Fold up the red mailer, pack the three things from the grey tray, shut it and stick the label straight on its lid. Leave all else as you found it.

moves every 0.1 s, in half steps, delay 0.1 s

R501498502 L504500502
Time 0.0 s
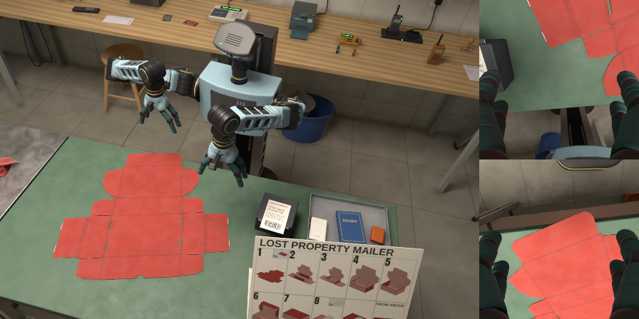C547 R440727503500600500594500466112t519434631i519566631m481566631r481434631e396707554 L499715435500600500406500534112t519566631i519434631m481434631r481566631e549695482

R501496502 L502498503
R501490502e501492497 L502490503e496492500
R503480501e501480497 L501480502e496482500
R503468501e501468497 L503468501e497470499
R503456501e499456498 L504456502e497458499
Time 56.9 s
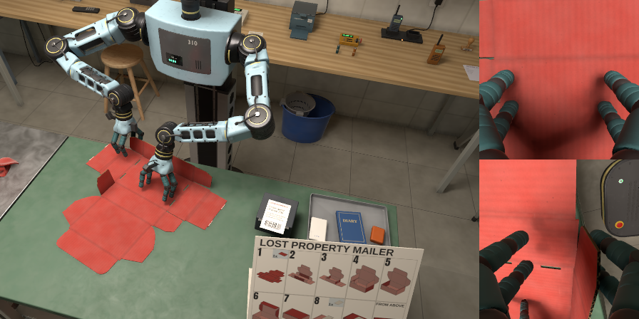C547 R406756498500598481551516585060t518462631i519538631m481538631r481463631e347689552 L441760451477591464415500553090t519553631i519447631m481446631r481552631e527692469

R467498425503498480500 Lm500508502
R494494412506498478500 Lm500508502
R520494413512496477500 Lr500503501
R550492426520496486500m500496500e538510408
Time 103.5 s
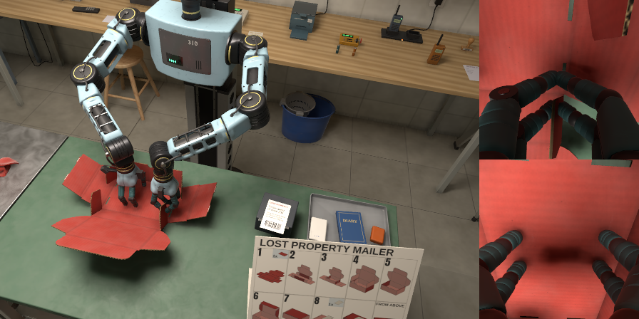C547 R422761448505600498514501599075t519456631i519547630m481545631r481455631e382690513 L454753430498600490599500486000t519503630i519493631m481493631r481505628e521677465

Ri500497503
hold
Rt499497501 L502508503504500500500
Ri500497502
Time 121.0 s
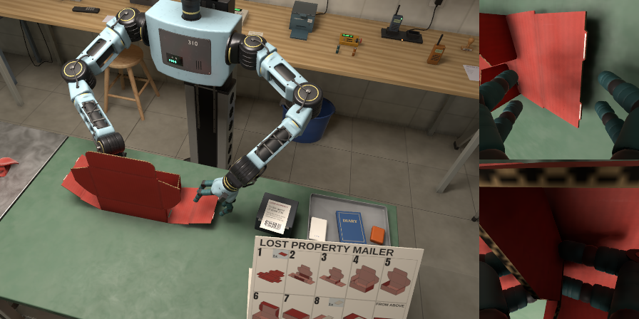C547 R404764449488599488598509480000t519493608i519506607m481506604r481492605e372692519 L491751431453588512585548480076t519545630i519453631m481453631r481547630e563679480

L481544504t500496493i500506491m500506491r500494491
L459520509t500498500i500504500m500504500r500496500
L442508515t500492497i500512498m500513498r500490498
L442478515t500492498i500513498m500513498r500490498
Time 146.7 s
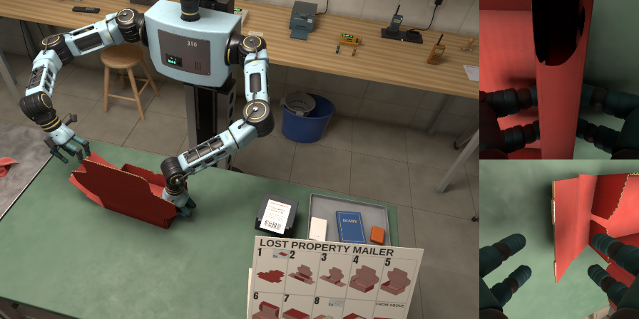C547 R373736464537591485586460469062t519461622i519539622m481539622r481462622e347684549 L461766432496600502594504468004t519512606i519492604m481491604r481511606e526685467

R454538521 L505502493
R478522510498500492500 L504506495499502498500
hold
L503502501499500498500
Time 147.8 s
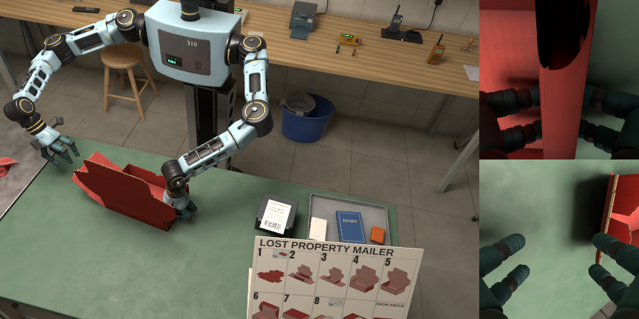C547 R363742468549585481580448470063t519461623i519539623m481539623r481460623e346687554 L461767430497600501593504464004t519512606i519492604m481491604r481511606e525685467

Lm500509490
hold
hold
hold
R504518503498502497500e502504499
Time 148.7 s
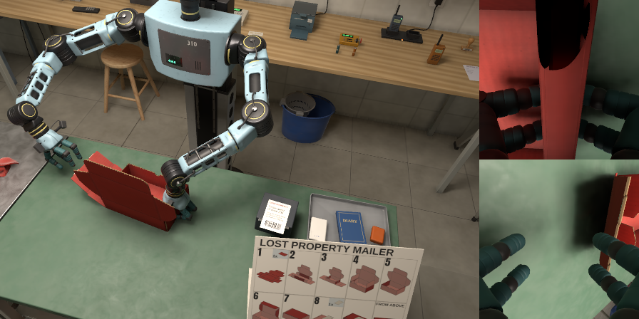C547 R364748468553582479577443470063t519461623i519539623m481539623r481460623e346688555 L461767430497600501593504464004t519512606i519492604m481492604r481511607e525685467

R542540488492502486500
R560518480486500471500
R569498475480500456500
R568482473480500452500
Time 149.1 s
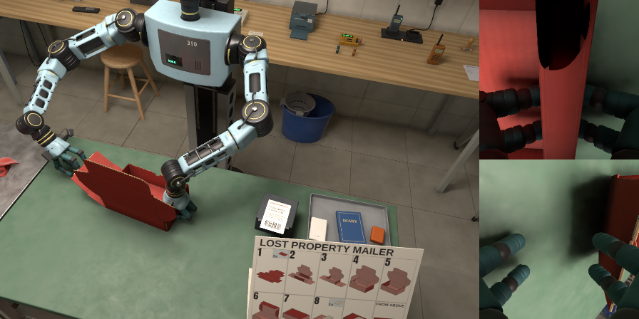C547 R371754467562575475569433473063t519461623i519539623m481539623r481460623e348693554 L461767430497600501593504464004t519512606i519492604m481491604r481511606e525685467

R563476474480502456500
R560474476483502461500
R559474478484500463500t500503496i500497496m500497496r500503496
R572470473485500465500t500505499i500493499m500493499r500507499e520526482
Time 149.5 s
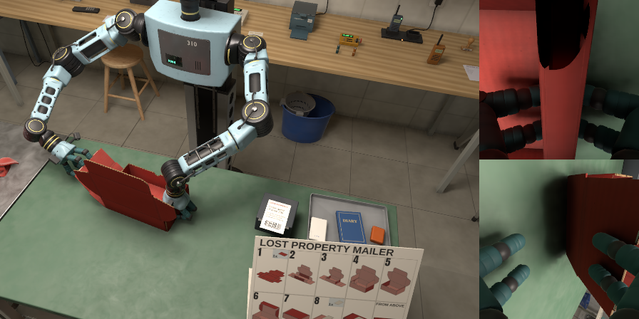C547 R382750462578554468550416480062t519461622i519539623m481539623r481460623e351698553 L461767430497600501593504464004t519512606i519492604m481492604r481511607e525685467

R584466466486500467500t500507500i500489499m500489499r500511499
R590466463489500476500t500504501i500494500m500494500r500507500
R586472465t500498501i500502501m500502501r500498501
R574480472499500498500t500494501i500508501m500508501r500492501
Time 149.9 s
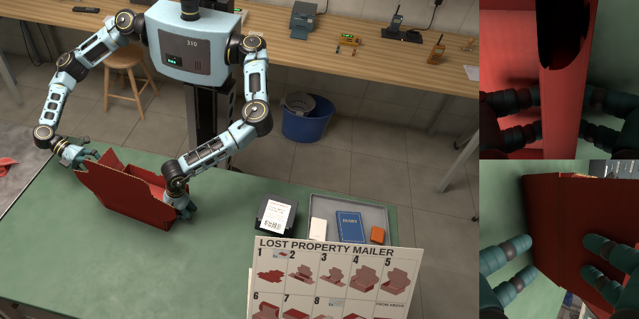C547 R395745457586538465535407486047t519467621i519530621m481530621r481469621e354703550 L461767430497600501593504464004t519512606i519492604m481492604r481511607e525685467

R562488476502500508500i500509501m500509501
R555496480509500520500t500497500i500508500m500507500r500495500
R551502480514500533500i500506500m500505500
R541506484516502541500i500505500e493458463
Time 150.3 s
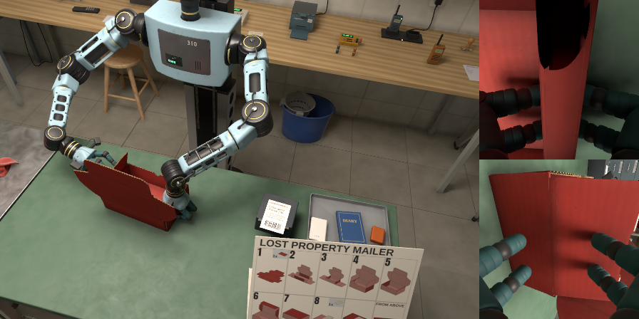C547 R405743453584543466540410484061t519461622i519538622m481539622r481462622e356703547 L461767430497600501593504464004t519512606i519492604m481492604r481511607e525685467

R531506490518502545500
R521508493519500547500
R516508496520500548500t500502498i500498499m500498499r500501499
R518514495523500558500t500504499i500491499m500492499r500507499
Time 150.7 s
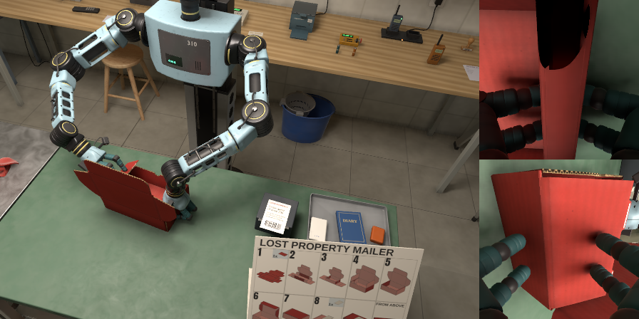C547 R410745451570565471560424476065t519461622i519542622m481541622r481461622e355696541 L461767430497600501593504464004t519512606i519492604m481492604r481511607e525685467

R519524494528500567500t500509498i500483497m500484497r500514497
R517532493529500571500t500515496i500475493m500475493r500523493
R510536494528502567500t500519493i500470487m500471487r500528487
R507526496519502549500t500510496i500483493m500484493r500518492 Li500508492
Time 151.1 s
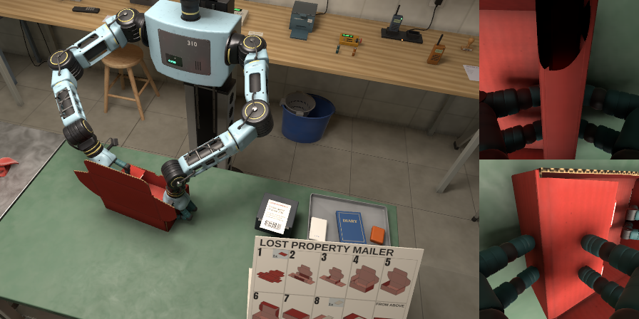C547 R411750450543589482582454467034t519473619i519523618m481523618r481474619e358689531 L462767430497600501593504464004t519512606i519492604m481492604r481512607e525685467

Rt500503496i500498497m500498497r500509494
R509506500t500498498i500506501m500505501r500503497
Rt500497499i500509502m500508502r500501498
Rt500495501i500510503m500509503r500497500
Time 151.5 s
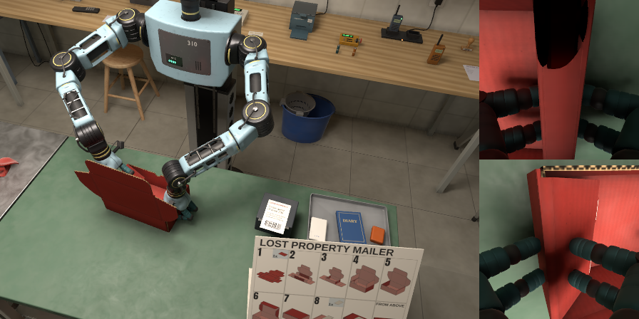C547 R411752450527595487588470464025t519477614i519518613m481518613r481478615e363686525 L462767430497600501593504465004t519512606i519492603m481492604r481512607e526685467

Rt500494502i500509503m500509503r500495501
Rt500494502i500507502m500507502r500494502
Rt500494501i500508500m500509500r500492501
R499504503502498499500t500501496r500494500
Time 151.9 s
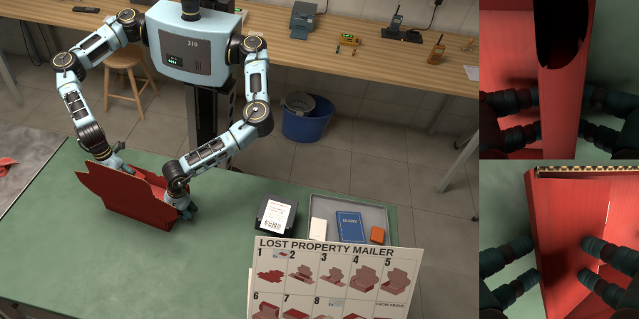C547 R412752450527596487588470464042t519470616i519528616m481527616r481472616e363686524 L462767430496600501593504465004t519512606i519492603m481492604r481512607e526685467

R500512500506498510500t500504495
R500524500512498525500t500506494m500501500
R497532499515498535500t500500501i500498499m500498499r500502499e548488455
R494536501514498538500t500500502i500494498m500494498r500506498
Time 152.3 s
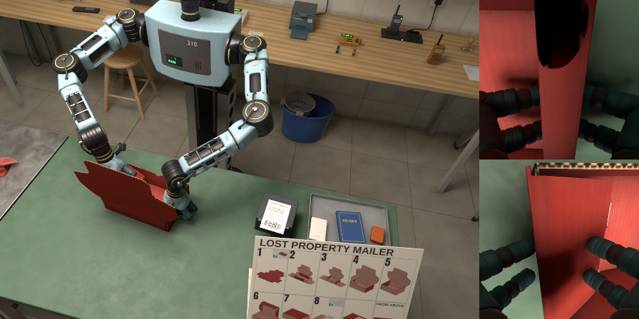C547 R412755450520598491591478464042t519473611i519532615m481532615r481468616e365686522 L462767430497600501593504465004t519512606i519492603m481492604r481512607e525685467

R490538503511500533500i500494498m500494498
R488538507510500526500t500503499i500494498m500494498r500506498
R488536507t500503498
R501494502498500497500i500497499m500497499r500503498 L499498503500500500500
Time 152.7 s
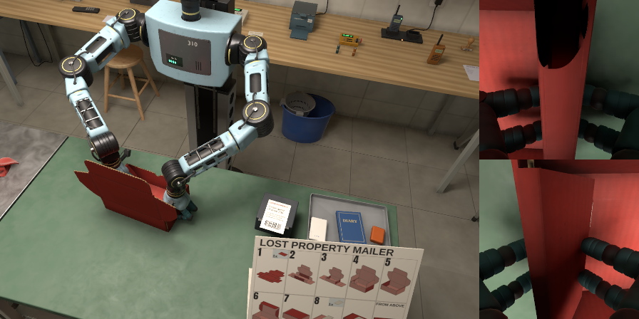C547 R410761450503600498593497463036t519474613i519526613m481526613r481474614e372685517 L462767430497600501593504465004t519512606i519492603m481492604r481512607e525685467

Ri500497498m500497498r500502498
Rt500501499r500502498 Lr500490493
Rt500501499i500497498r500502498
Rt500502499i500497498m500497498r500503498
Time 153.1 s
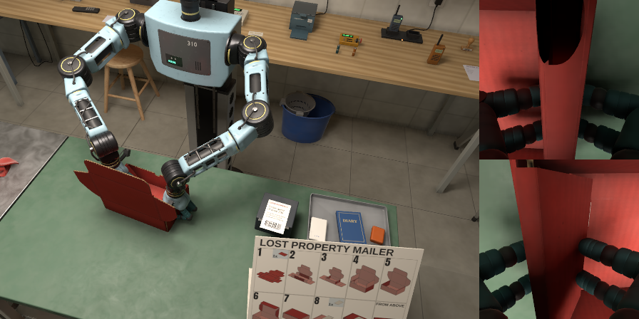C547 R410760450506600497593494463032t519475611i519524612m481524612r481476612e372685517 L461767430496600501593504465004t519512606i519492603m481492604r481512607e525685467

R501500502501500502500t500502498i500496497m500496497r500504497
R496518505504500507500t500503498r500504497
R492534507507500512500t500503497i500496497m500496497r500505496
R493532508t500506497i500494496m500494496r500507495
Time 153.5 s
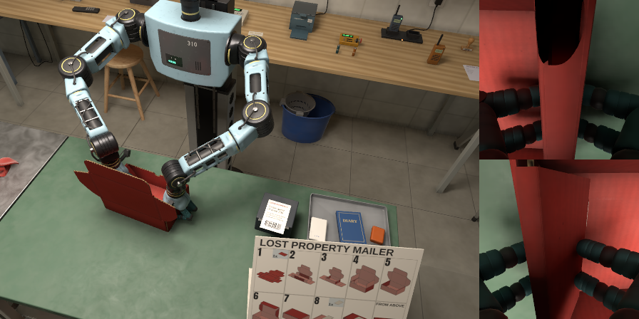C547 R410761450504600498593496463028t519477609i519522609m481522609r481478610e372686517 L462767430496600502593504465004t519512606i519492603m481492604r481512607e526685467

R495522507504500507500i500495497
Rt500504499i500496498m500496498r500504498
Rm500497500
Ri500497500r500503500
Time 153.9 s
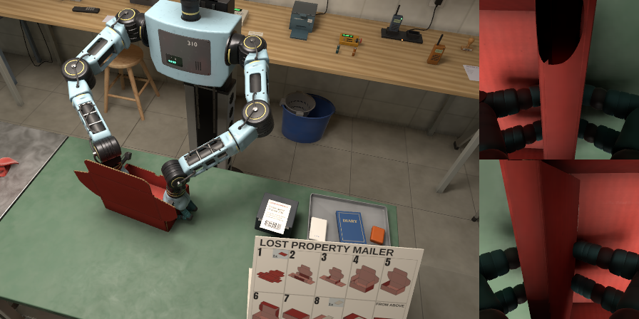C547 R409764451500600500593500463020t519482607i519518606m481518606r481482607e374687516 L462767430496600501593504465004t519512606i519492603m481492604r481512607e526685467

hold
R499504503499500498500t500505498i500492497m500492497r500508497
R497506504497500495500t500506496i500491495m500491495r500509495
R497506504495500487500t500506496i500491495m500491495r500509495
R497506504492500477500r500509494
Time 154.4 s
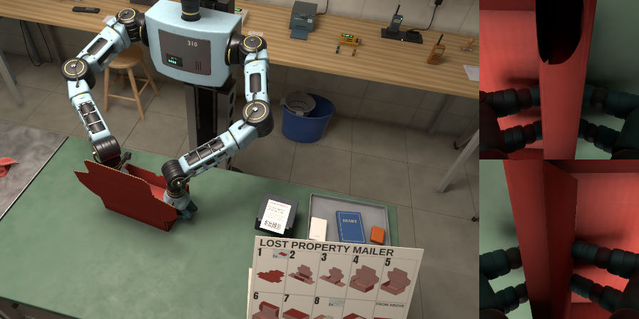C547 R409764451501600499593499463016t519483607i519516606m481516606r481484606e374687516 L462767430496600501593504465004t519512606i519492603m481492604r481512607e525685467

R499506503489500472500t500505497i500493496m500493496r500508496
R501504502488500470500m500493496
R501504502488500475500t500505496i500494496r500507497
Ri500493496m500493496
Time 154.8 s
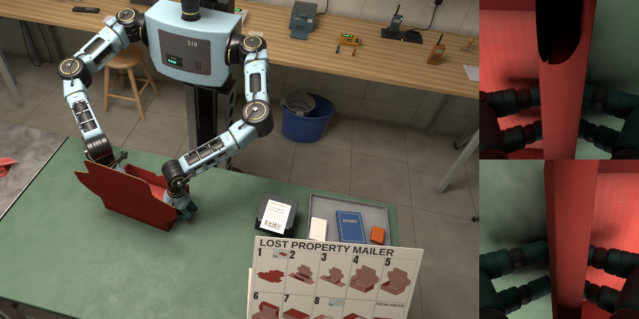C547 R409765451516599494592483464010t519486606i519513605m481513605r481487604e369689520 L462767430496600501593504465004t519512606i519492603m481492604r481512607e526685467

hold
Rt500504496i500494496m500494496r500505499
Rm500494496r500505499
Rt500506495i500493495m500492495r500507498
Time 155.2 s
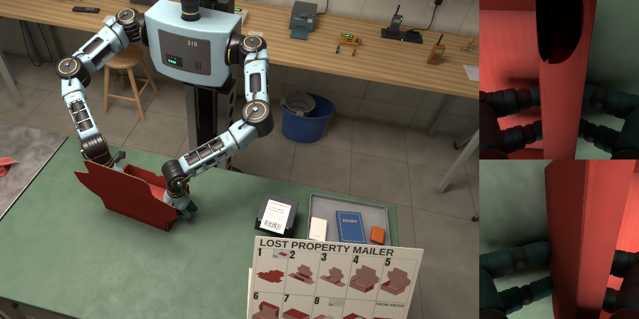C547 R409765451520598492591478464006t519488606i519510604m481510604r481489603e367690522 L462767430496600501593504465004t519512606i519492603m481492604r481512607e526685467

Rt500509494i500490494m500489494r500510497
Rt500509494i500489494r500511497
Ri500489493m500489492
R504502503502498503500m500488491r500511496
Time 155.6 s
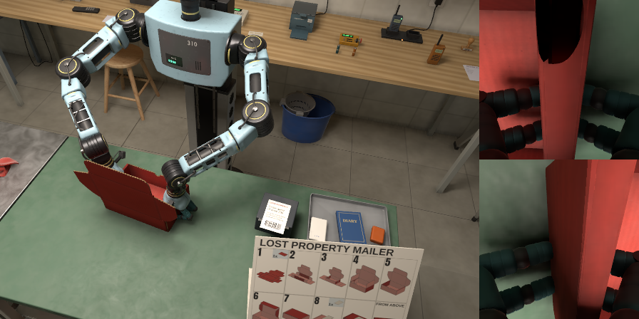C547 R409765451520598491591478464004t519489606i519509605m481510606r481490604e367690523 L462766430496600501593504465004t519512606i519492603m481492604r481512607e526685467

R504504503508498514500
R504506503512498525500
R504508503516500532500e547484457 Lr500490492
R504510503513500532500
